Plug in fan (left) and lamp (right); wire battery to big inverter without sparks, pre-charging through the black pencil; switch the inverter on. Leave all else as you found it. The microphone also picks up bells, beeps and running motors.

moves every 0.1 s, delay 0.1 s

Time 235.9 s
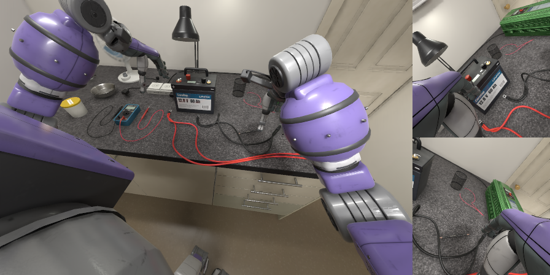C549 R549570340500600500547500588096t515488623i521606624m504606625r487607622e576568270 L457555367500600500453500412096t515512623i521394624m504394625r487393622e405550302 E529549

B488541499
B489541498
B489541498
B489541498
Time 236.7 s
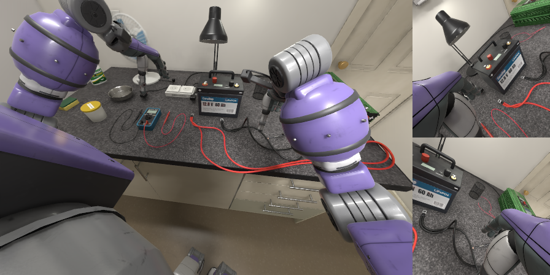C549 R549570340500600500547500588096t515488623i521606624m504606625r487607622e573568271 L457555367500600500453500412096t515512623i521394624m504394625r487393622e403550303 E529549

B490538498
B490537498
B490536499
B490535499
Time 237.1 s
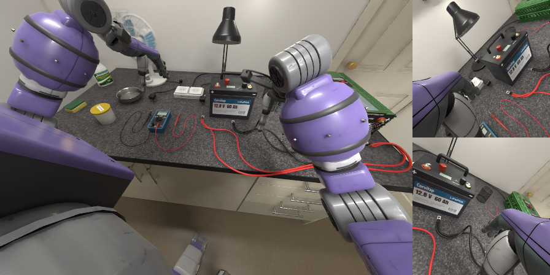C549 R549570340500600500547500588096t515488623i521606624m504606625r487607622e576568270 L457555367500600500453500412096t515512623i521394624m504394625r487393622e405550302 E529549

B491534499
B491534498
B491533498
B491532499
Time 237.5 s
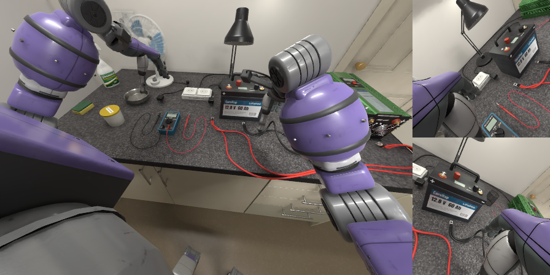C549 R549570340500600500547500588096t515488623i521606624m504606625r487607622e573568270 L457555367500600500453500412096t515512623i521394624m504394625r487393622e403550303 E529549

B491531499
B492529499
B492528499
B492528499
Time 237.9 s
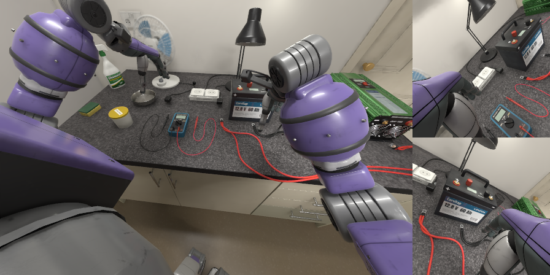C549 R549570340500600500547500588096t515488623i521606624m504606625r487607622e573568271 L457555367500600500453500412096t515512623i521394624m504394625r487393622e403550303 E529549

B493527499
B493526499
B493524499
B494523499
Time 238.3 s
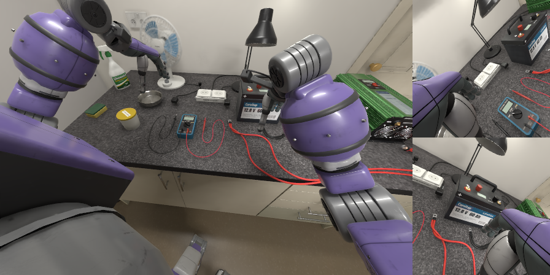C549 R549570340500600500547500588096t515488623i521606624m504606625r487607622e575568270 L457555367500600500453500412096t515512623i521394624m504394625r487393622e404550302 E529549

B494521499
B494521499
B494520499
B495518499
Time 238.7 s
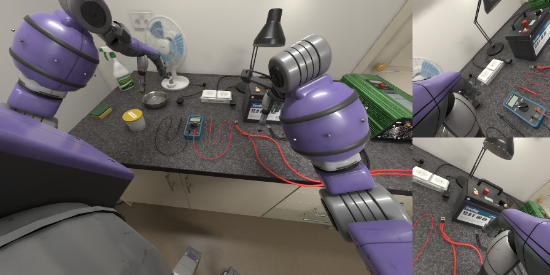C549 R549570340500600500547500588096t515488623i521606624m504606625r487607622e574568270 L457555367500600500453500412096t515512623i521394624m504394625r487393622e404550303 E529549

B496517500
B496516500
B496515499
B496513499
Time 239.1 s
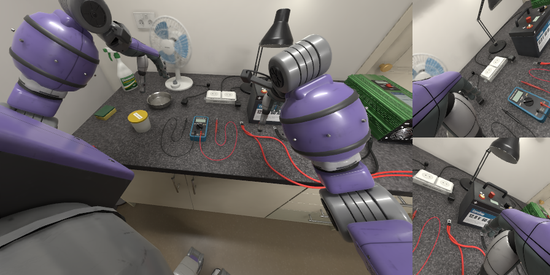C549 R549570340500600500547500588096t515488623i521606624m504606625r487607622e574568270 L457555367500600500453500412096t515512623i521394624m504394625r487393622e403550303 E529549

B497512500
B497510500
B497509499
B498507499
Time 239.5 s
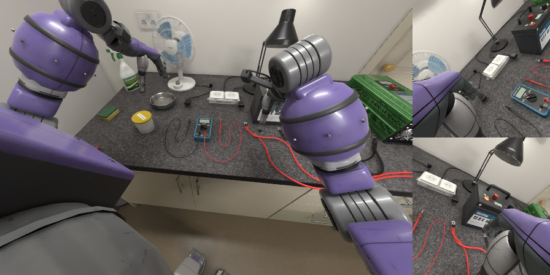C549 R549570340500600500547500588096t515488623i521606624m504606625r487607622e574568270 L457555367500600500453500412096t515512623i521394624m504394625r487393622e403550303 E529549

B499506500
B499505500
B499504500
hold
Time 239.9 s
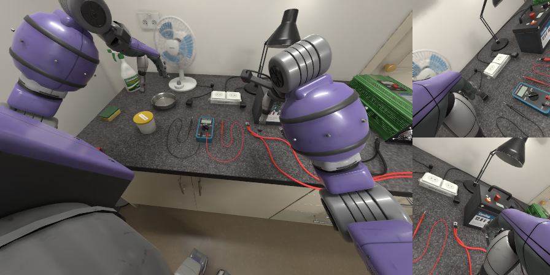C549 R549570340500600500547500588096t515488623i521606624m504606625r487607622e573568270 L457555367500600500453500412096t515512623i521394624m504394625r487393622e403550303 E529549

hold
hold
hold
hold
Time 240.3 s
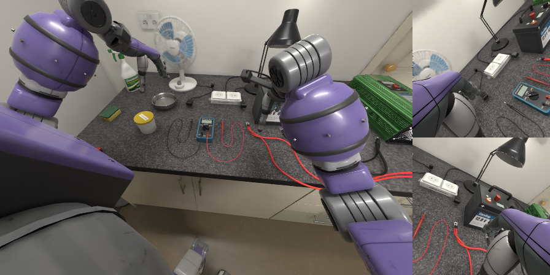C549 R549570340500600500547500588096t515488623i521606624m504606625r487607622e573568271 L457555367500600500453500412096t515512623i521394624m504394625r487393622e402550303 E529549

hold
E495497
E475488
E449475
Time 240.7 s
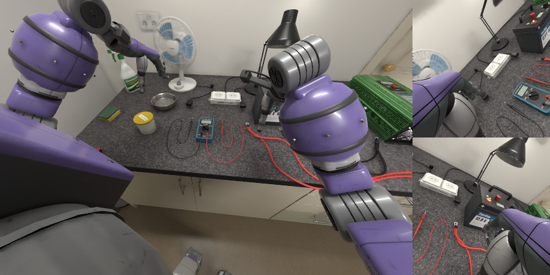C548 R546570341500600500545500589096t515488623i521606624m504606625r487607622e572568272 L453555365500600500455500411096t515512623i521394624m504394625r487393622e401550300 E528548

E432467
E437469
hold
hold
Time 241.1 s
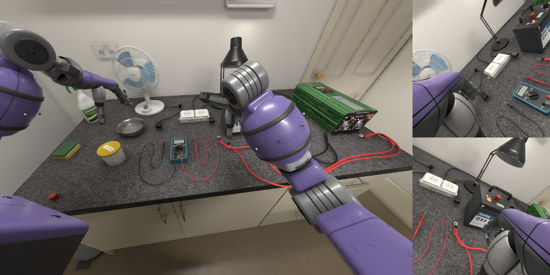C541 R520572346500600500522500597096t515488623i521606624m504606625r487607622e561570286 L423557348500600500478500403096t515512623i521394624m504394625r487393622e388552272 E514541

hold
hold
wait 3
B501500498
B503502489
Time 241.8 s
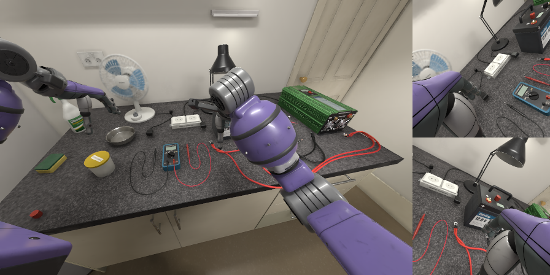C540 R515572347500600500518500598096t515488623i521606624m504606625r487607622e559570288 L419557345500600500482500402096t515512623i521394624m504394625r487393622e386553267 E512540

B506506475
B510509459
B513512446
B516514437
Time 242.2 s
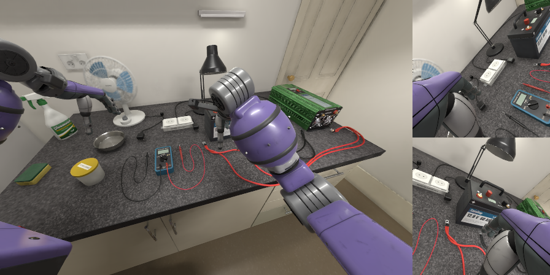C540 R515572347500600500518500598096t515488623i521606624m504606625r487607622e559570288 L419557345500600500482500402096t515512623i521394624m504394625r487393622e386553268 E512540

B518515430
B519516427
B518516427
B518515430
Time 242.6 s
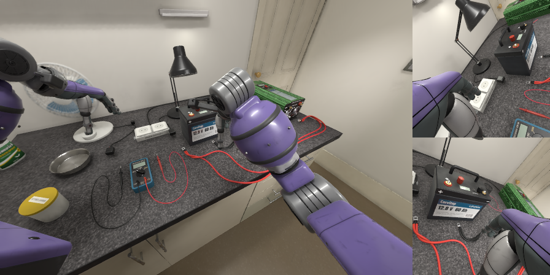C540 R515572347500600500518500598096t515488623i521606624m504606625r487607622e559570288 L419557345500600500482500402096t515512623i521394624m504394625r487393622e386552267 E512540

B516513438
B514511446
B510509459
B506506473
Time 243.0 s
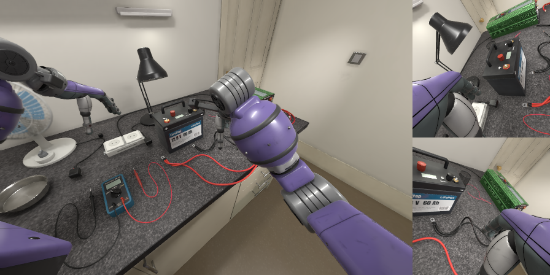C540 R515572346500600500518500598096t515488623i521606624m504606625r487607622e558570288 L419558345500600500482500402096t515512623i521394624m504394625r487393622e386552264 E512540

B503503488
hold
hold
hold
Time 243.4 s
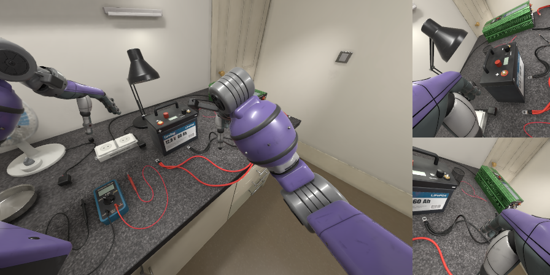C540 R515572347500600500518500598096t515488623i521606624m504606625r487607622e559570288 L419557345500600500482500402096t515512623i521394624m504394625r487393622e386553267 E512540

hold
hold
E516491
E544474
E578454
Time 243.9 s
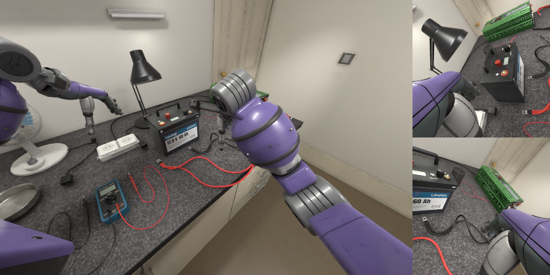C539 R518573346500600500521500598096t515488623i521606624m504606625r487607622e560571286 L422558347500600500479500402096t515512623i521394624m504394625r487393622e387553270 E513539

E602440
E608437
E593446
E561464
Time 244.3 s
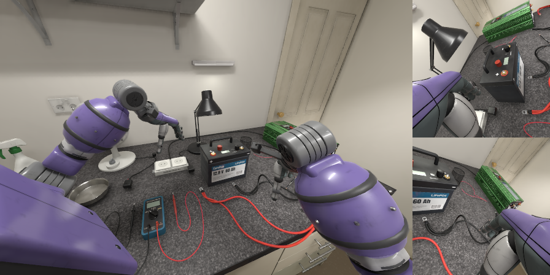C526 R563577328500600500558500581096t515488623i521606624m504606625r487607622e578576256 L475563367500600500442500419096t515512623i521394624m504394625r487393622e413558311 E537525

hold
hold
hold
hold
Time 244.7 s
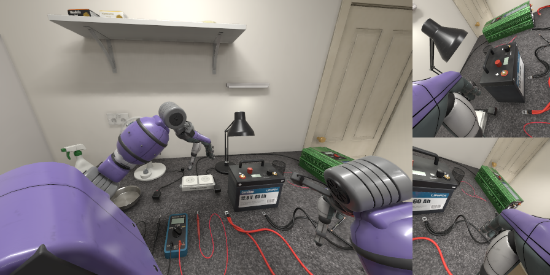C520 R578580317500600500570500572096t515488623i521606624m504606625r487607622e581578244 L496565369500600500430500429096t515512623i521394624m504394625r487393622e427560323 E546520

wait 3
R500499500 L500499500
hold
R500498500e513496502 L500499500e501503503
Re524491502 Le501505505
Re530488503 Le501506506
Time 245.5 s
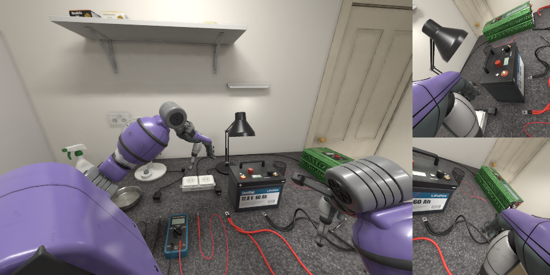C520 R577578317500600500570500572096t515488623i521606624m504606625r487607622e583576244 L496564369500600500430500429096t515512623i521394624m504394625r487393622e426559323 E546520

Re528483503 L500495500e501504506
Re527484503 L499498499e502505506
Re524485505 Le501505507
R500498500e522488506 Le501505507
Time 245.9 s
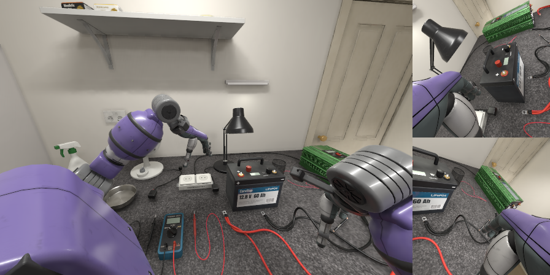C520 R573572312500600500570500571096t515488623i521606624m504606625r487607622e593562241 L492557364500600500430500429096t515512623i521394624m504394625r487393622e423556322 E546520

Re519489507 Le500503507
Re517490506 Le499502506
Re514491506 Le498500505
Re511493505 Le497498503
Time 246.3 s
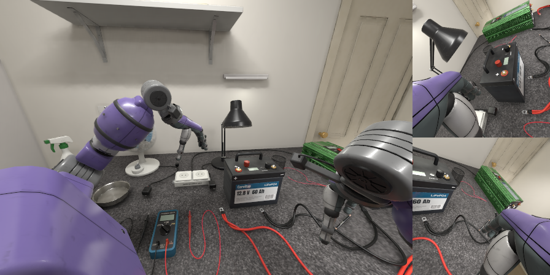C520 R569563308500600500570500571096t515488623i521606624m504606625r487607622e595551240 L488548360500600500430500429096t515512623i521394624m504394625r487393622e419548320 E546520

R500500500e509495504 Le497497501
Re507495503 Le496496499
Re505497503 L500500500e496495497
R500500500e504498502 Le496495496
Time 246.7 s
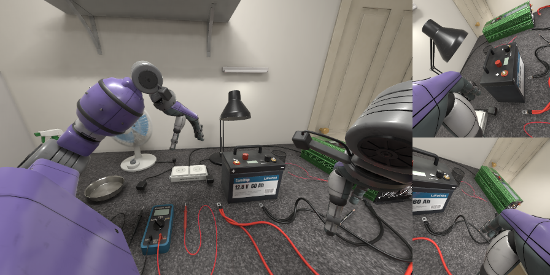C520 R566551305500600500570500571096t515488623i521606624m504606625r487607622e596536238 L485536357500600500430500429096t515512623i521394624m504394625r487393622e414535317 E546520

Re503498502 Le497495496
Re502500501 L500500501e499497496
Re501501502 Le500498496
R500500500e500502502 Le500499495
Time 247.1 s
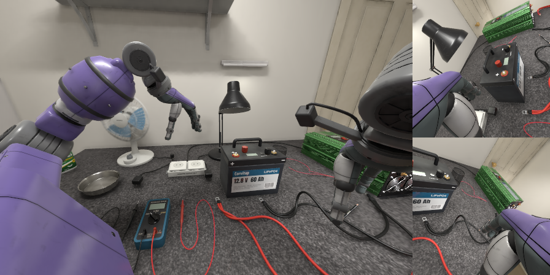C520 R564544303500600500570500571096t515488623i521606624m504606625r487607622e595528237 L483529355500600500430500429096t515512623i521394624m504394625r487393622e412525314 E546520

R500501500e500503502 Le501500495
Re499503501 L500500500e502501496
Re499503501 Le503501496
Re499502501 L500501500e502502497
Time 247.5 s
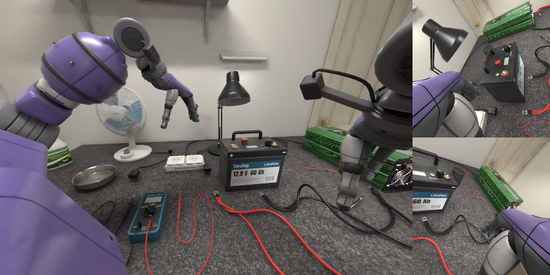C520 R563535302500600500570500571096t515488623i521606624m504606625r487607622e593520236 L481520354500600500430500429096t515512623i521394624m504394625r487393622e411516310 E546520

Re499502500 Le502502498
R500501500
Re500502500 Le502502499
hold
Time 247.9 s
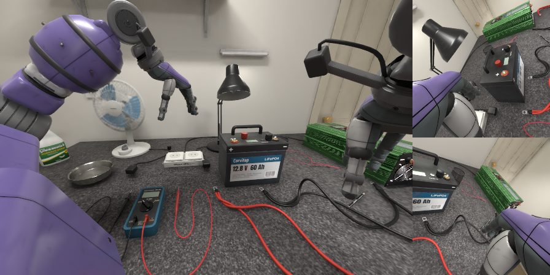C520 R562529301500600500570500571096t515488623i521606624m504606625r487607622e592516236 L481514353500600500430500429096t515512623i521394624m504394625r487393622e411511308 E546520

hold
hold
hold
hold
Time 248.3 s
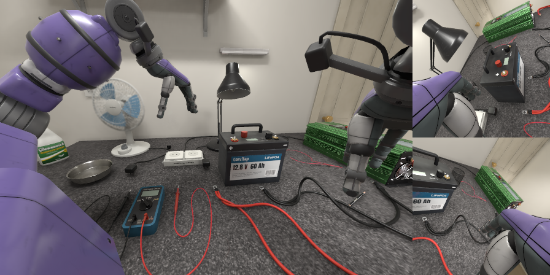C520 R562528301500600500570500571096t515488623i521606624m504606625r487607622e592514235 L480513353500600500430500429096t515512623i521394624m504394625r487393622e411510308 E546520

L500502501500499500500m500501500r500501500
L497505508500496499500t500494501i500506501m500506500r500506500
L493508516501492497500t500489501i500511501m500512500r500512500
L488512526501488496500t500489501i500512501m500512500r500512500
L485514532501485495500t500488500i500512500m500512500r500512500
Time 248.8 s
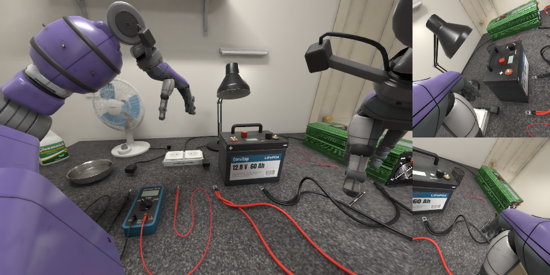C520 R562528301500600500570500571096t515488623i521606624m504606625r487607622e592514235 L479515356502600501434502425090t515506624i521401626m504400625r488400622e411513309 E546520

L484516535502483495500t500488500i500511500m500512500r500512500
L484516535502483495500t500488500i500511500m500512500r500512500
L484517535502483495500t500488500i500511500m500512500r500512500
L484516535502483494500t500489500i500511500m500512500r500511500
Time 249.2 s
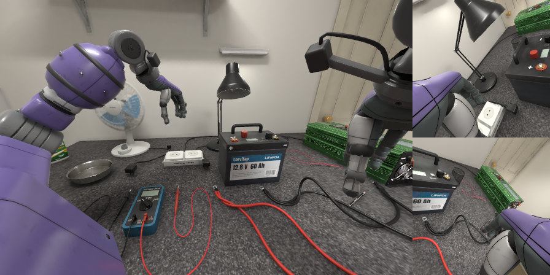C520 R562528301500600500570500571096t515488623i521606624m504606625r487607622e592514235 L472521370509600504454508412060t515491624i521416626m504416625r488416622e411522312 E546520

L484516534502483494500t500491500i500505500m500505500r500505500
L485516534502483495500t500498500i500504500m500504500r500504500
L485516535502483495500t500498500
L484516535502482495500t500493499i500507499m500504499
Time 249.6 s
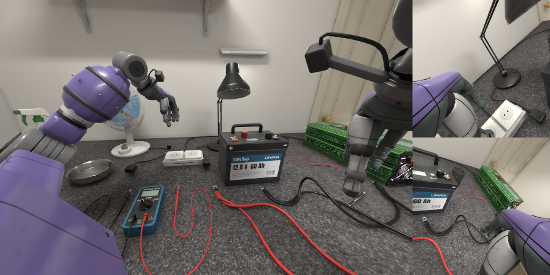C520 R562528301500600500570500571096t515488623i521606624m504606625r487607622e592514235 L466528385516598509478513403039t515480624i521426626m504426625r488425622e412531315 E546520

L484516534502483495500t500499500i500501500m500501500
L484516535502483495500t499500500
L485516534503483495500t500502500
L485515534503483495500
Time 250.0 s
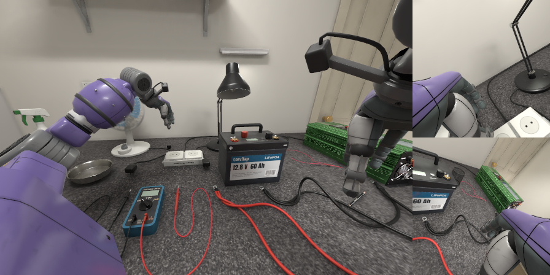C520 R562528301500600500570500571096t515488623i521606624m504606625r487607622e592514235 L458536402521596517508516402035t515478624i521428626m504428625r488427622e412529315 E546520

L486514531502484495500
L488512529502485495500
L491510524502488496500
L493507518501492497500
